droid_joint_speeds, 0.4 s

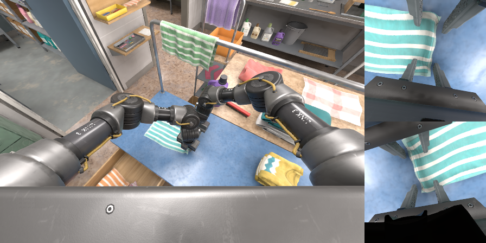R joints 73 5 -124 62 -47 19 7, 489 -71 882, -26 21 -94, 55 84 4, 42. L joints 62 -7 -107 74 -70 -26 138, 409 -29 881, 5 1 -100, -54 -84 -4, 42. Torso joints 942. Base. Head 0 58. Camera 119 -1 1623, 53 0 -85, 0 -100 0

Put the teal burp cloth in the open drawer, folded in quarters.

[-0.01, -0.02, 0.00, -0.03, 0.00, 0.00, 0.00, 0.62, -0.01, 0.01, -0.01, 0.00, 0.01, -0.01, -0.01, 0.62, 0.000, 0.000, 0.000, 0.000, 0.00, 0.00]
